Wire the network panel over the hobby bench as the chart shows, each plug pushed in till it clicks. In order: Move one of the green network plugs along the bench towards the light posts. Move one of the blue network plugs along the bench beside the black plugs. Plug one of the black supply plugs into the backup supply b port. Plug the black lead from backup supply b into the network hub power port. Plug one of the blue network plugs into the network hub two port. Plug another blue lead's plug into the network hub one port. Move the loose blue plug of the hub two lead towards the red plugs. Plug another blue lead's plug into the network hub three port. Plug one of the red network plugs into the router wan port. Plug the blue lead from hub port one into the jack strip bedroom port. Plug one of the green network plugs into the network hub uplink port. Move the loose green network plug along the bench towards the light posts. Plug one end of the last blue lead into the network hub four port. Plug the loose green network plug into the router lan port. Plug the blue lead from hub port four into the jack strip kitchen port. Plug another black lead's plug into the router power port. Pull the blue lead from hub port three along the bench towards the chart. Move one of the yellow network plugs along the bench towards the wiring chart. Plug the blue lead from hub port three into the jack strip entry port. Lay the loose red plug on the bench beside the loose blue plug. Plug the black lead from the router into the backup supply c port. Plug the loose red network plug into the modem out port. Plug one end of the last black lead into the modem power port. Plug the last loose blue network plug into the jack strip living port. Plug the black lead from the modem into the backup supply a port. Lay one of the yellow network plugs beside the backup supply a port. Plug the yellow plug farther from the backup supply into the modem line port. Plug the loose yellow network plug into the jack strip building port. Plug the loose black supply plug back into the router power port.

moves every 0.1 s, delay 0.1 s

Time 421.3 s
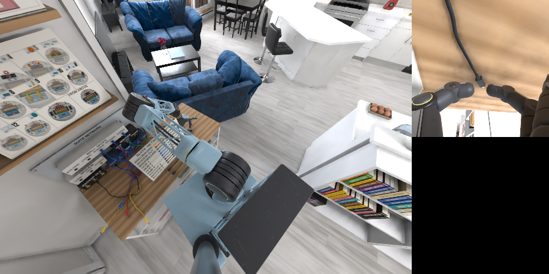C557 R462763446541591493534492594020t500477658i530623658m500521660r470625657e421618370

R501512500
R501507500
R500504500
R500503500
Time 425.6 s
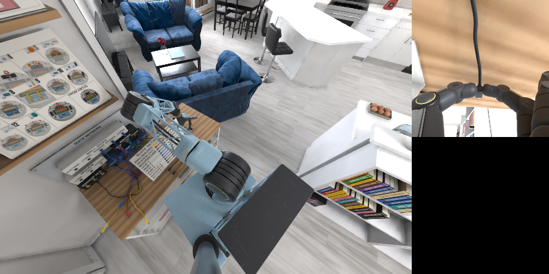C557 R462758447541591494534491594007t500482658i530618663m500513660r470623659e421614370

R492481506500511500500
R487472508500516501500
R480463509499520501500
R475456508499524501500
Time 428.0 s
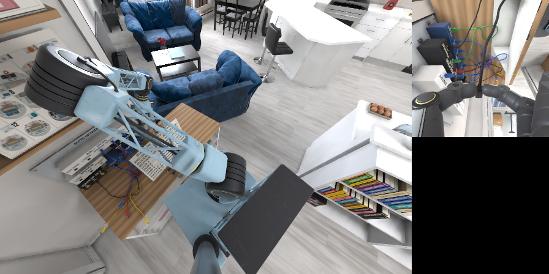C557 R392675388467589468571501429007t500482658i530618663m500513660r470623658e424545314

R473507444498515501500e503487457
R473510445497514500500e503491458
R473512445497514500500e503494460
R473514446497514500500e502496460
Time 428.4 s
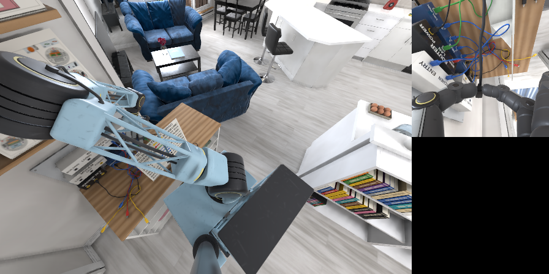C557 R379679364459587474553499415007t500482658i530618663m500513660r470623658e425541296

R474516446498514499500e501499460
R475518446498515499500e501501460
R475521447498517499500e501504460
R477524448498517499500e500508460
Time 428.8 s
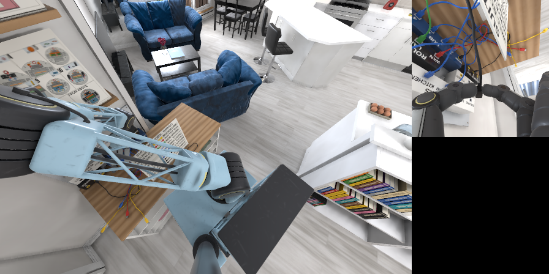C557 R368686341455587480532495405007t500482658i530618663m500513660r470623658e426541278

R479527449498518499500e499511459
R479529450499520500500e499514457
R480532452500521500500e498519455
R481536454501522499500e497524454
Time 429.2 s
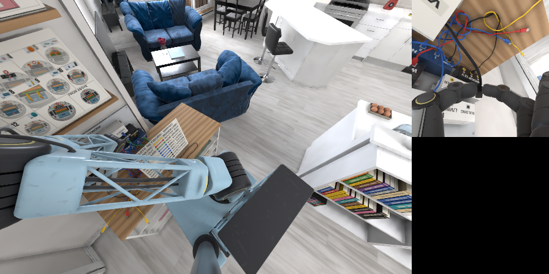C557 R358698319452587492503493400007t500482658i530618663m500513660r470623658e425548260

R481540460501523499500e494530457
R480545466501523499500e491536463
R478550478500522498500e484541477
R476553491500521498500e477542495
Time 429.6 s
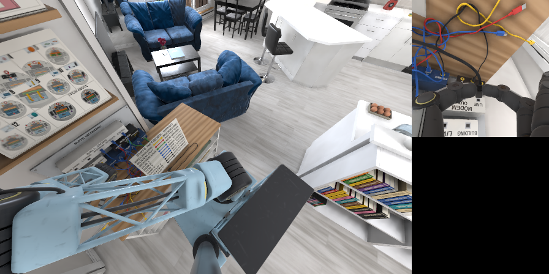C557 R350717303454589509469494405007t500482658i530618663m500513660r470623658e420562246

R473552509500517498500e470541516
R471550522499513498500e467540532
R468545532499509499500
R465538537499505499500
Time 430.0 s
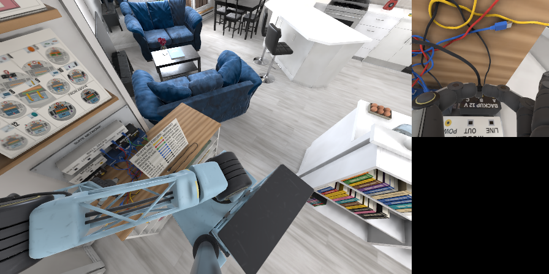C557 R338739307461590519447495416007t500482658i530618662m500513660r470623658e407579258

R465530537499502500500
R467522536499501501500
R471515530
R475509525
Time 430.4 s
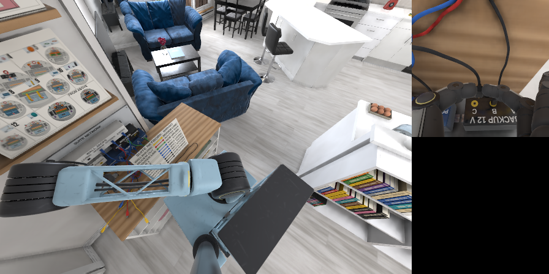C557 R324752322463591520443495418007t500482658i530618662m500513660r470623658e399589283

R482505519
R489502512
R494500505
R498500501500500500500
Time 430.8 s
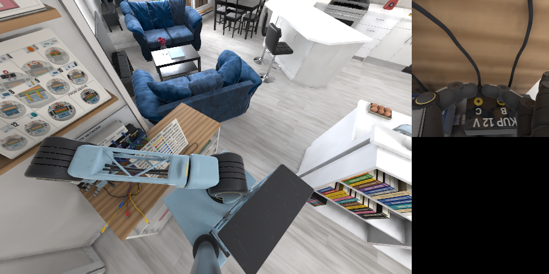C557 R317754329462591520443494418007t500482658i530618662m500513660r470623658e398591295

R500499501
hold
hold
hold
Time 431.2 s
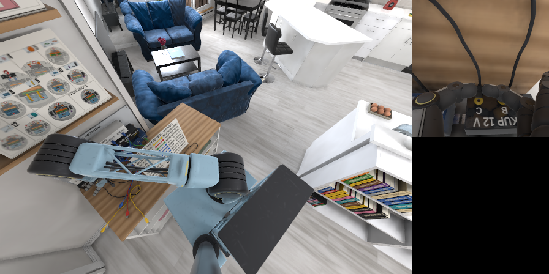C557 R317754329463591520443494418007t500482658i530619662m500513660r470623658e398591296

hold
hold
R499499501
R497499502500501500500
R495498503
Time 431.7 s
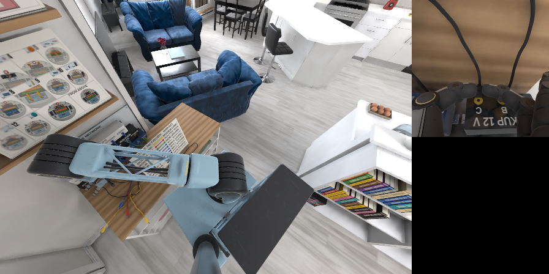C557 R317754329463591520443495418007t500482658i530619662m500513660r470623658e398591297

R495499503
R496499504e501500511
R496500503e500502511
R496500504e500502510
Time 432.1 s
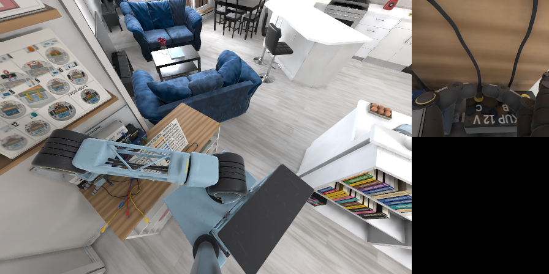C557 R314753330463591520443494418007t500482658i530619662m500513660r470623658e398592302

R496500504500498501500e501501512
R496500503500495501500e501501513
R495499504500496500500e501502513
R494499504499498500500e501502514
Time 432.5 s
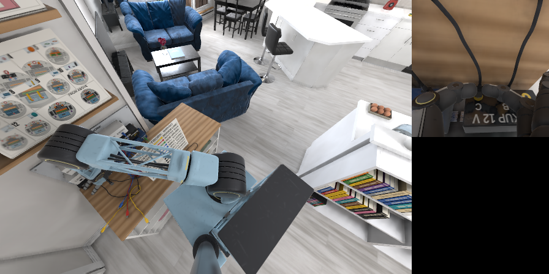C557 R313754332462590519446495416007t500482658i530619662m500513660r470623658e398592306

R494500504i500506495r500504496e501503514
R494501505
R495501505
Ri500505495
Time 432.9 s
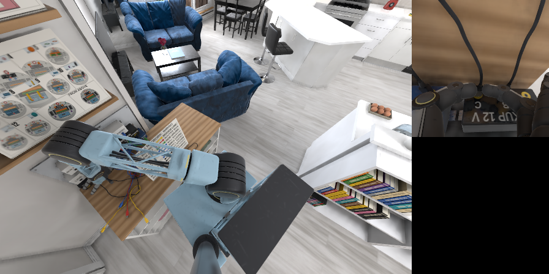C557 R311753333461590518447494416008t500482657i530622659m500513660r470624658e399593309

hold
Ri500504496
hold
R497500502t500504498i500503497m500493497r500502498
R500500500t500501500i500501500m500498500r500501500
R503498498t500499500i500500501m500501500
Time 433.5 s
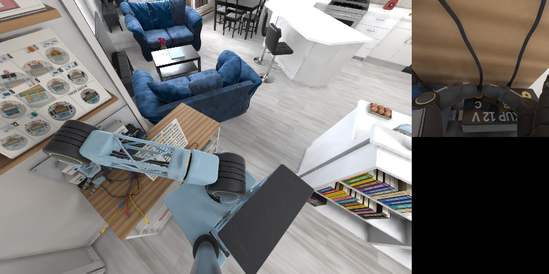C557 R311753332461590518447494415008t500482657i530624658m500513660r470624658e399592308

R506496496500501500500
R510491492t500498500m500501500
R516484485500499499500m500502500r500499501
R521476477500494499500t500495500i500504497m500506500r500501500
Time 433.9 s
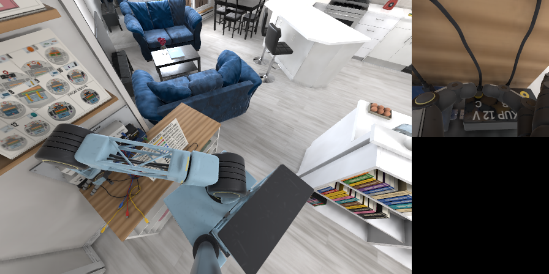C557 R315750330461590518447494416010t500481658i530620661m500514660r470624657e400587300

R525471470499487498500m500506500
R527469464499480497500t500497500m500505500
R527473466499474498500i500502498e515465494
R526480466499469498500e512473496
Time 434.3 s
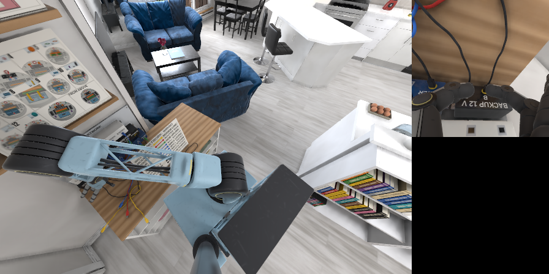C557 R325738316460591508467494406020t500477658i530624658m500520660r470624657e405571290

R524488467499466498500e509481503
R523493471499465498500
R524498473499465499500
R524501473499465500500
